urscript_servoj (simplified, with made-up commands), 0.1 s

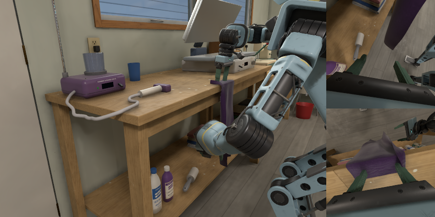R joints 128 15 -92 107 -94 88 -88, 454 1 875, 14 0 -99, -1 100 0, 80. L joints 46 41 -51 94 -109 45 -57, 417 155 530, 14 -62 -77, -98 -20 -1, 78. Torso joints 326. Camera -20 1035 1064, 61 -74 -28, -78 -63 -4
right: servoj([2.2302, 0.2579, -1.6014, 1.8694, -1.6320, 1.5400, -1.5367])
right: rq_move(70)
left: servoj([0.8064, 0.7220, -0.8822, 1.6322, -1.8972, 0.7781, -0.9878])
left: rq_move(74)
set_torso([0.326])

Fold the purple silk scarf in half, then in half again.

right: servoj([2.2229, 0.2607, -1.6047, 1.8723, -1.6359, 1.5321, -1.5346])
